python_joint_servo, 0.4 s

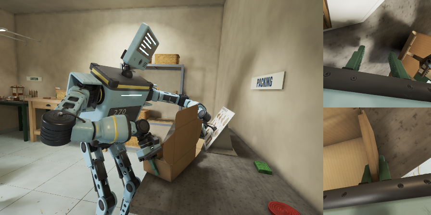R joints 93 44 -88 120 -140 74 -95, 503 -155 28, 49 9 -87, -3 -99 -12, 9. L joints 102 61 -94 95 117 -53 23, 514 250 50, 7 -62 -78, 5 -78 62, 54. Torso joints 412. Base. Camera 872 -676 391, -57 81 -12, 81 58 5
right.servo_j([1.620, 0.775, -1.542, 2.092, -2.443, 1.297, -1.666])
right.gripper.move(0.009)
left.servo_j([1.786, 1.063, -1.637, 1.666, 2.044, -0.921, 0.410])
left.gripper.move(0.054)
torso.move(0.412)
base.move(0.000, 0.000, 0.000)

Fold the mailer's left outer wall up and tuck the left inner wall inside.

right.servo_j([1.644, 0.709, -1.573, 2.075, -2.466, 1.407, -1.667])
right.gripper.move(0.000)
left.servo_j([1.851, 1.046, -1.656, 1.763, 2.045, -0.879, 0.524])
left.gripper.move(0.055)
